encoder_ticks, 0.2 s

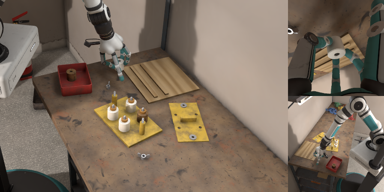R joints -46 36 120 -51 6 64, 437 363 66, 29 18 -94, 80 50 34, 37, tips 0 -26 146, 96 -31 142, 15 22 146, -16 22 147, -96 -31 142. Torso joints 749. Base. Camera 583 -946 948, -2 78 -62, 100 7 7
1523,2460,3416,1472,2118,2772,37,0,-26,146,96,-31,142,15,22,146,-16,22,147,-96,-31,142,749,0,0,2048

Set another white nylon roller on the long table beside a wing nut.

1516,2450,3452,1255,2109,2998,21,0,-18,144,96,-31,143,12,18,145,-12,16,144,-96,-31,142,749,0,0,2048
